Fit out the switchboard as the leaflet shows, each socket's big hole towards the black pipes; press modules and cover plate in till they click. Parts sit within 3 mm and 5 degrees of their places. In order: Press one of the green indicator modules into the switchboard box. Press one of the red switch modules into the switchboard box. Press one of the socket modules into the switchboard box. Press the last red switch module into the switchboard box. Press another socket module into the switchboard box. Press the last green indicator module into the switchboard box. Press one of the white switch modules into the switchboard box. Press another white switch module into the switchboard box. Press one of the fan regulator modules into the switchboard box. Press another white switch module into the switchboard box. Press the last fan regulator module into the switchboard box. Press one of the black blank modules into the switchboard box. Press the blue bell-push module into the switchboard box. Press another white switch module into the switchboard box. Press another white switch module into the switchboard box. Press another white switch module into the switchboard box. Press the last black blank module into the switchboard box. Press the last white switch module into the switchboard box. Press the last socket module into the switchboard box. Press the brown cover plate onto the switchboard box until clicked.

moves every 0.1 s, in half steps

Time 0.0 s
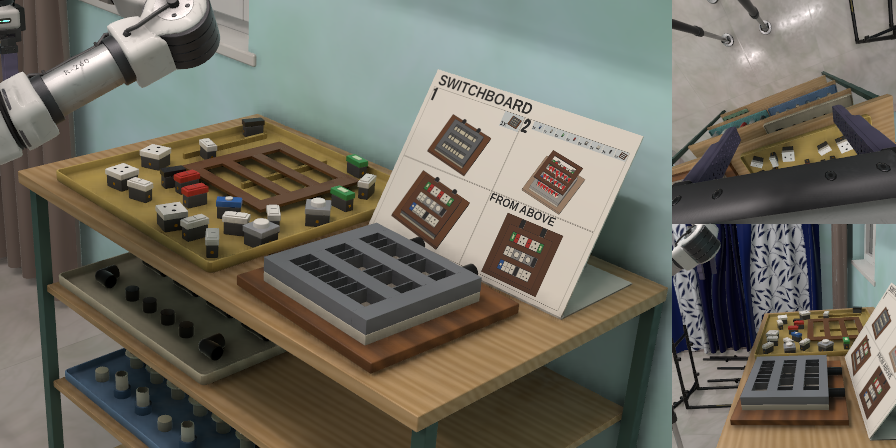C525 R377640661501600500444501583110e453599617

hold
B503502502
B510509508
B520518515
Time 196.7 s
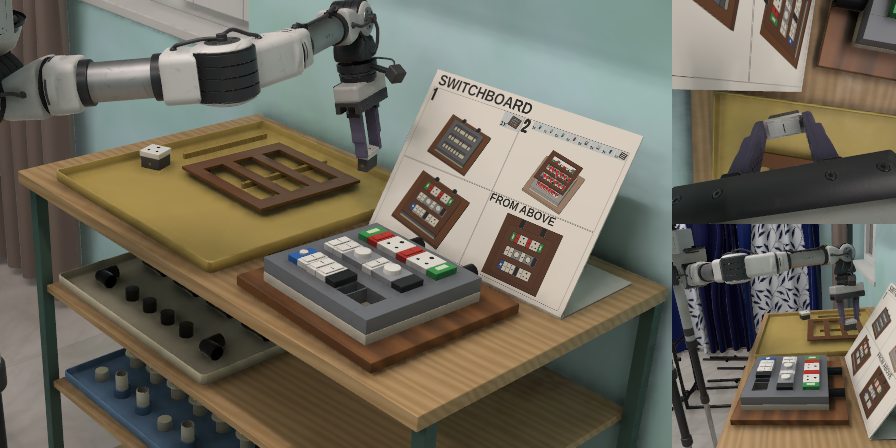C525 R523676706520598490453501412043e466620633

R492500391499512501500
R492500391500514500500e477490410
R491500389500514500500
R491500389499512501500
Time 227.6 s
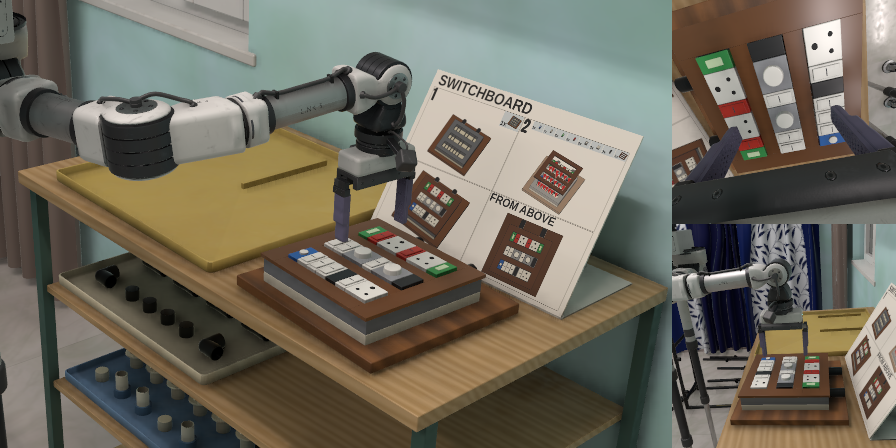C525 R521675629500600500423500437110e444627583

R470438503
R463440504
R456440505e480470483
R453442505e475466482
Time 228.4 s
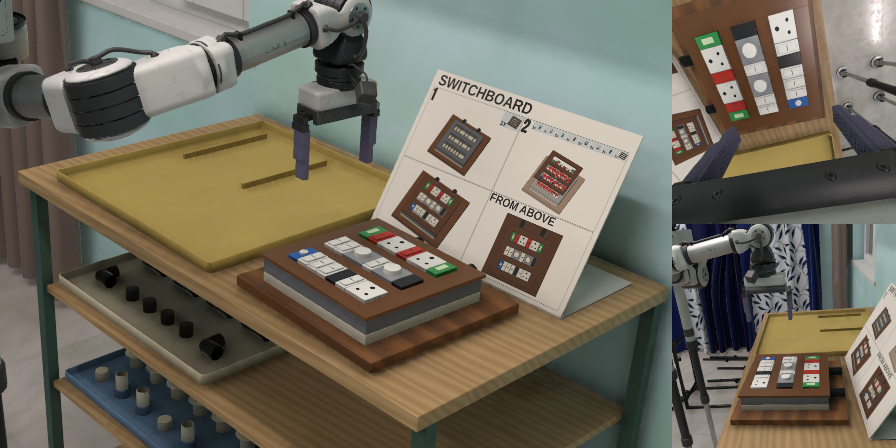C525 R506654631500600500423500437110e435612578

R494494500e494496497
hold
hold
R500500500500498500500
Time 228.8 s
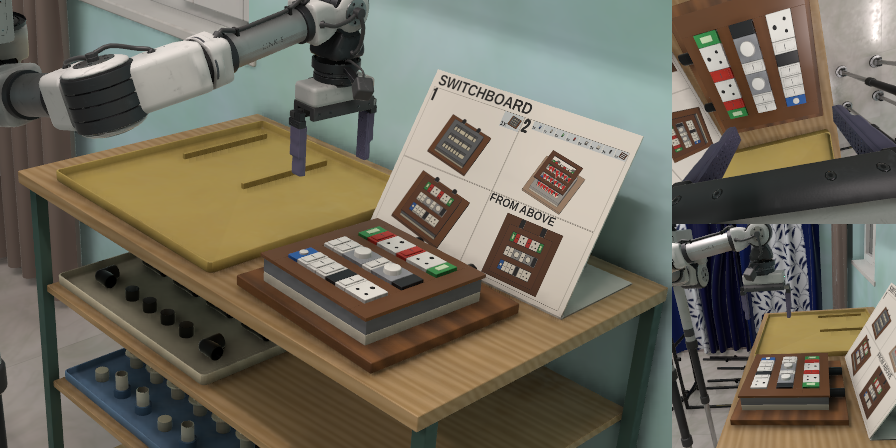C525 R505653631500600500423500437110e435612578

hold
hold
hold
hold
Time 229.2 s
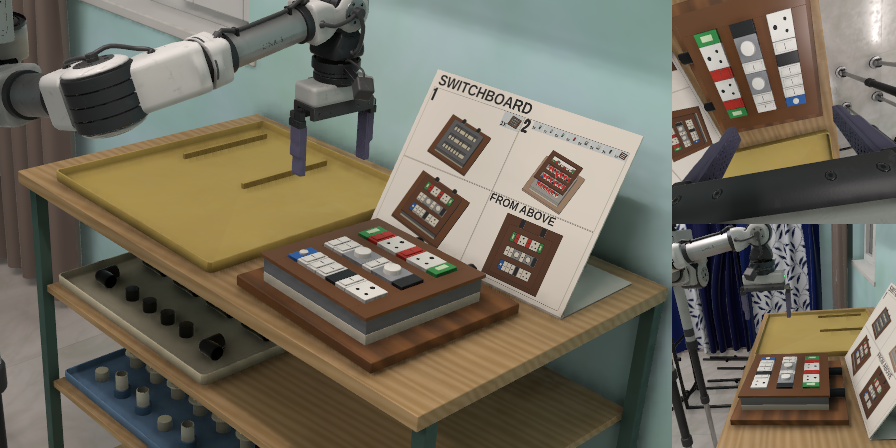C525 R505653631500600500423500436110e435612577

hold
hold
hold
hold
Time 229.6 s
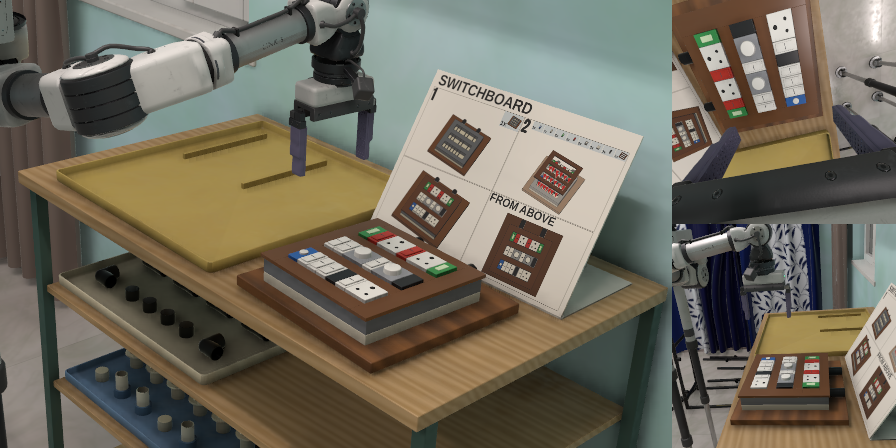C525 R505653631500600500423500436110e435612577

done
